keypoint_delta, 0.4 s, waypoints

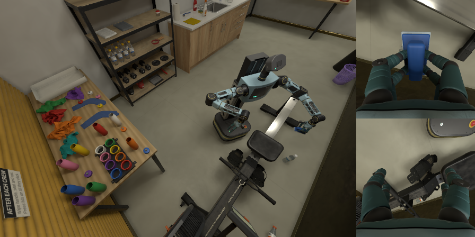R 493 1097 603, -1 100 0, 96 0 29, 112, tips 19 -66 131, 19 66 131, -19 66 131, -19 -66 131. L 1283 1303 683, 0 100 0, 43 0 90, 23, tips 19 20 130, 19 -19 130, -19 -19 131, -19 20 131. Base. Camera 1869, -4 83 56, 100 5 0

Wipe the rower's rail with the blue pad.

R498501499502500501502499501m500500500r500500500 L498499499495499488507500514t500473487i500540474m500542473r500457470 B490548538
